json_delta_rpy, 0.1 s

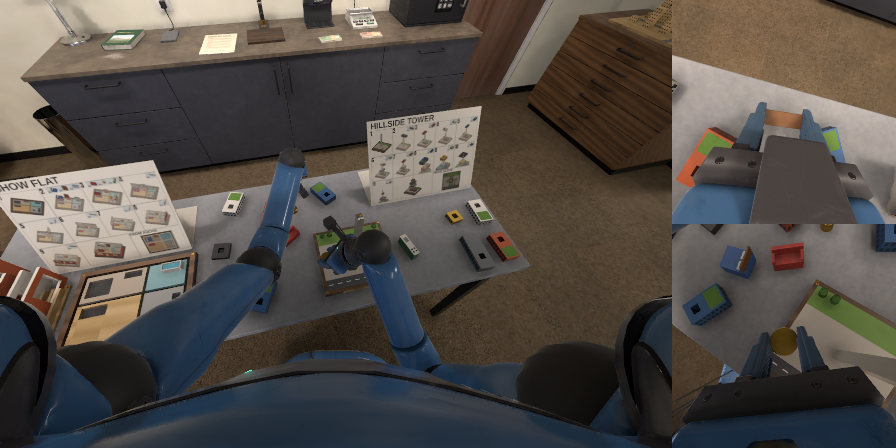R 411 24 110, 31 45 -84, 82 -57 0, 36. L 759 164 77, 53 17 -83, 32 -95 0, 49. Base. Head 0 56. Camera 102 0 740, 56 0 -83, 0 -100 0

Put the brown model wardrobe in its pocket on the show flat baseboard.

{"right": {"grip": 0.28}, "left": {"position": {"x": -5.3, "y": 5.8, "z": 18.3}, "grip": 0.41}}
